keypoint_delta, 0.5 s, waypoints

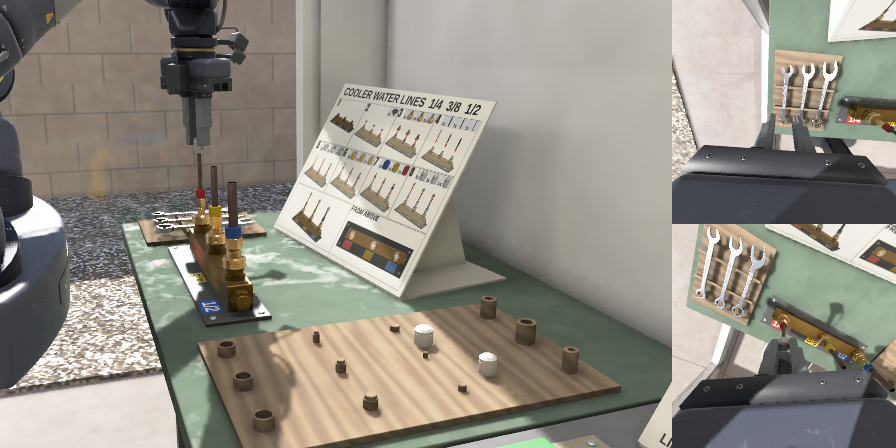R -214 156 1112, 0 100 0, 80 0 -60, 15. L -263 182 1326, 0 100 0, 34 0 -94, 24. Base. Camera 1131, 0 26 97, 100 -1 0

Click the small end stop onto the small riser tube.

R499520500505500497497500502 L500500500500500500500500500 B500500500
